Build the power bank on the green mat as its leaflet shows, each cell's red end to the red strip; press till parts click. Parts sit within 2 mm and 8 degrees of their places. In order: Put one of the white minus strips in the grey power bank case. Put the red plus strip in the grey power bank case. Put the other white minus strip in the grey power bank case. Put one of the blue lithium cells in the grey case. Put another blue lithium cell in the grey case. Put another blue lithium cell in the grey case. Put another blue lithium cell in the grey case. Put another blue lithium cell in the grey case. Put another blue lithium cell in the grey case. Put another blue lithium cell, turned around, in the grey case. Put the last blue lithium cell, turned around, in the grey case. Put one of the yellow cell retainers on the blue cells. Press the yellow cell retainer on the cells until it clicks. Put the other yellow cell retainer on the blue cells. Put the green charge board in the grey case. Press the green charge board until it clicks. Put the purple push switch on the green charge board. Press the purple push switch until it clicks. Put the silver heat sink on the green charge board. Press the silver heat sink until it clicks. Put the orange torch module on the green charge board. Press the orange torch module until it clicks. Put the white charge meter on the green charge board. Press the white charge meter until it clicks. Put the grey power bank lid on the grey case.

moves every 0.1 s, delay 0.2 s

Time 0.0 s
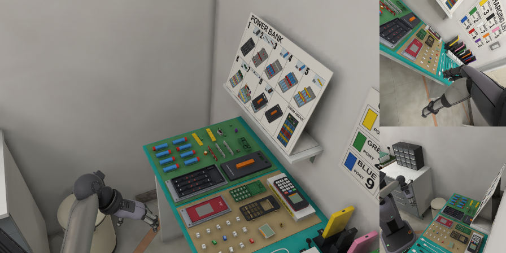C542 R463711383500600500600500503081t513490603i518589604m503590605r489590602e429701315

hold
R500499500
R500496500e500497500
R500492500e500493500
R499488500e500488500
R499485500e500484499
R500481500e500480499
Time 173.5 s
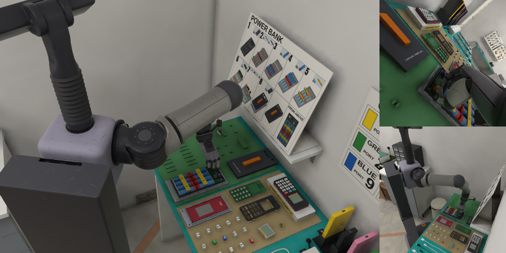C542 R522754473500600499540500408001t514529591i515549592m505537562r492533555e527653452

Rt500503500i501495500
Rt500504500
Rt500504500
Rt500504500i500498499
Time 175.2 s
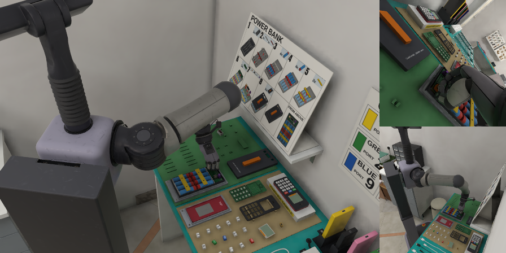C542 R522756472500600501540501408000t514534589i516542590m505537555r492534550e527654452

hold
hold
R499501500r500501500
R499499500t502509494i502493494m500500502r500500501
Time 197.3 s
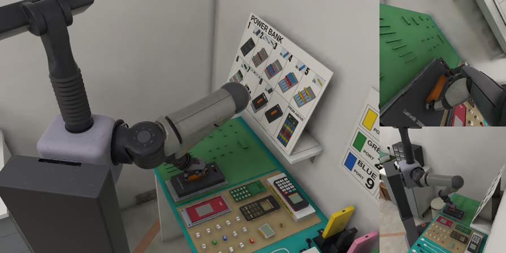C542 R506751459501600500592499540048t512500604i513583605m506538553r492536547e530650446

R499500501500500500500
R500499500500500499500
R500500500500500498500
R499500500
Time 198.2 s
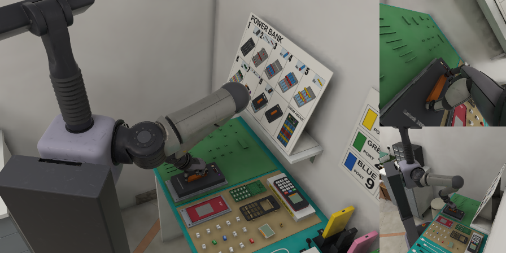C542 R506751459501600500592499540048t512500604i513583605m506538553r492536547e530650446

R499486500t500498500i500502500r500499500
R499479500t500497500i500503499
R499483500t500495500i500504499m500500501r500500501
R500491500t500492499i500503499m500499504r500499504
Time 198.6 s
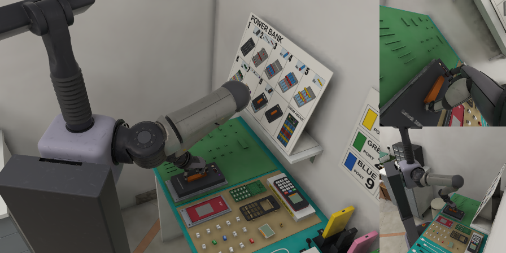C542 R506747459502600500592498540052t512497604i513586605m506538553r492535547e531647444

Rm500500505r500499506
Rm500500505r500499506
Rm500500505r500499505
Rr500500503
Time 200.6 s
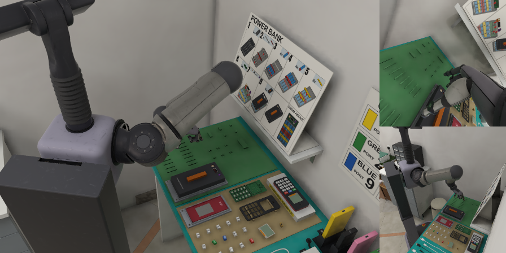C542 R500731482502600500592498540061t512489603i513589604m506536562r492534555e524635448

hold
hold
hold
hold
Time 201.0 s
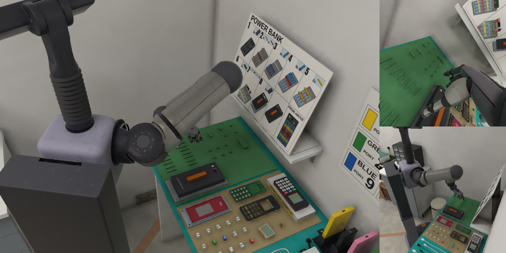C542 R500731482502600500592498540061t512489603i513589604m506536562r492534555e524635448

done
